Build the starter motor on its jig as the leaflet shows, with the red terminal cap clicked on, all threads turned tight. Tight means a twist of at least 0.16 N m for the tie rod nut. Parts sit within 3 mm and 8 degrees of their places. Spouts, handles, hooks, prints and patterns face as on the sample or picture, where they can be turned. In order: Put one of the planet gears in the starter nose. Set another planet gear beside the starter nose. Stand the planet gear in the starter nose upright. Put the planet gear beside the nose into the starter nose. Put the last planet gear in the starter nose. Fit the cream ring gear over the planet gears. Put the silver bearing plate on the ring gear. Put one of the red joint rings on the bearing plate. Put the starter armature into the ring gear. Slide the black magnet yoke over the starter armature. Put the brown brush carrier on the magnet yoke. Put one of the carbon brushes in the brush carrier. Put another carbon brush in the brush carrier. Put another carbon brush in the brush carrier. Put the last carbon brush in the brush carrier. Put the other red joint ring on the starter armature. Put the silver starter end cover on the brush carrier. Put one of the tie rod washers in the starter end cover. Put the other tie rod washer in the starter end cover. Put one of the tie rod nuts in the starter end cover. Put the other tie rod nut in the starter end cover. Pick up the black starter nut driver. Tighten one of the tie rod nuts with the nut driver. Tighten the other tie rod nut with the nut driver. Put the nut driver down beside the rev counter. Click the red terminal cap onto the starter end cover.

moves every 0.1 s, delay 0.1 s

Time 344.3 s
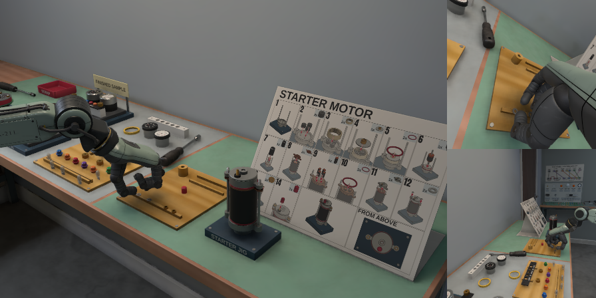C525 R449644484503600501590497543005t522539629i524574630m508552590r487548579e343581435

R499499500500519499500
R499499500500519500500
R499499501500519500500
R499499501500519500500
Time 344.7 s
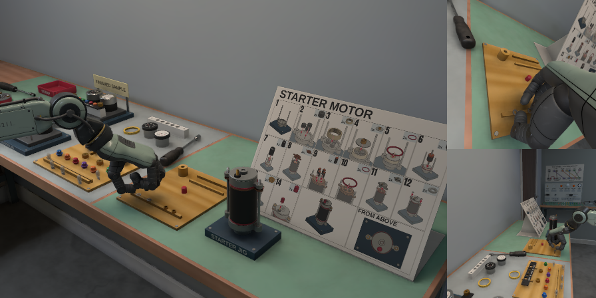C525 R449644484503600500598497519005t522539629i524574630m508552590r487548579e342580434

R499499500500519500500
R499499500500519500500
R499499501500519500500
R499499501500518500500
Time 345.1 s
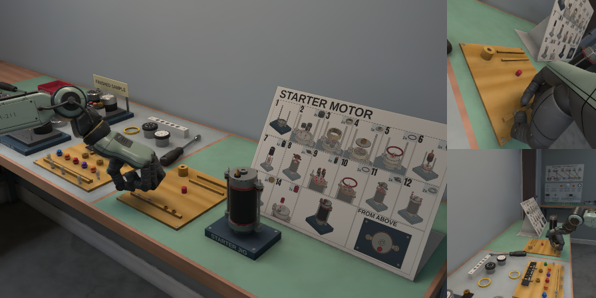C525 R448643484504600500599496486005t522539629i524574630m508552590r487548579e345581435

R499499500500518501500
R499499500500519501500
R500499501499519500500
R499500500499519500500
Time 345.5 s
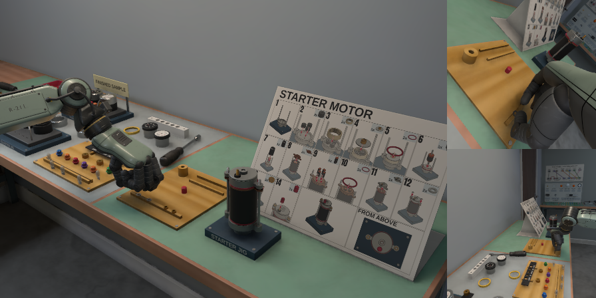C525 R448643484503600499592496462005t522539629i524574630m508552590r487548579e349581438

R499499501500518501500
R499499501500517501500
R500499500500516500500
R500499500500513500500
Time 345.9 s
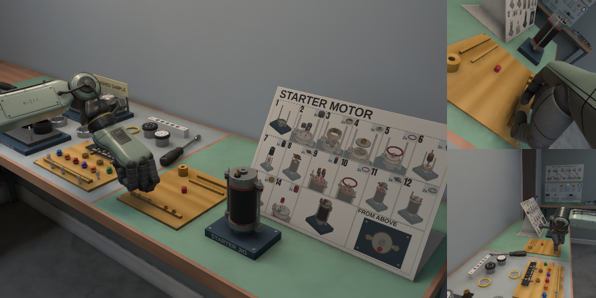C525 R448642484503600498577496436005t522539629i524574630m508552590r487548579e356580444

R499500500499508501500
R500500500499504501500
R500500500500501500500
hold
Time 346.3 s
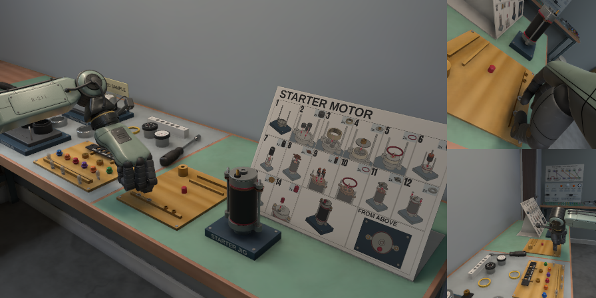C525 R448642484502600497571496430005t522539629i524574630m508552590r487548579e358580446

hold
R499505499
R499509500
R499508500
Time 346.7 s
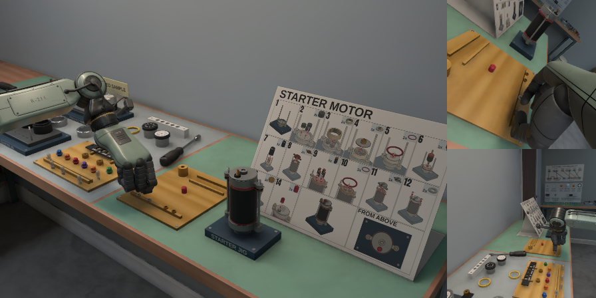C525 R447644484503600497571496430005t522539629i524574630m508552590r487548579e358580446

R500506500
R500505500
R500504500
R500503500
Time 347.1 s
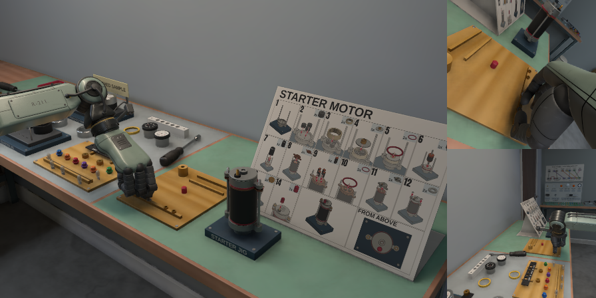C525 R447646484503600497571496430005t522539629i524574630m508552590r487548579e358580446

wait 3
R500502499
Rt501500500
Rt501500501
hold
Ri500500501
Rt501501501i500499501
Rt500504500i500495500
R500502500
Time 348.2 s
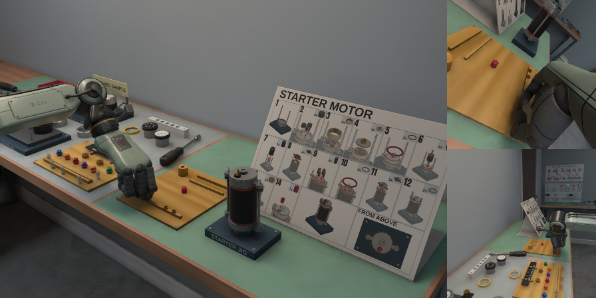C525 R447647484503600498572496430005t522539629i524573631m508552590r487548579e358580446

Rt500504500i501495500
Ri500496500
Rt500502500i500496500
Rt500499500i500498500
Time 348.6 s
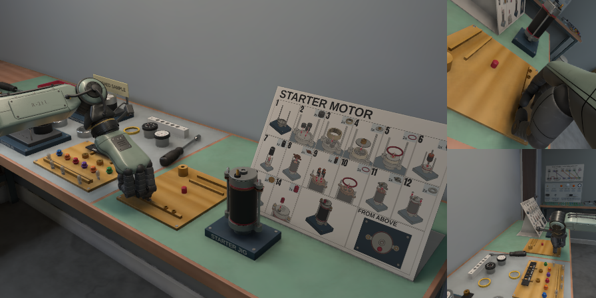C525 R447647484503600498571496430000t522544628i525568630m508552590r487548579e358580446

Rt500500499i500499499m500500499
Rt500502499i500498499m500500496r500500497
Rr500500496
Rt500503499i500497499m500500496
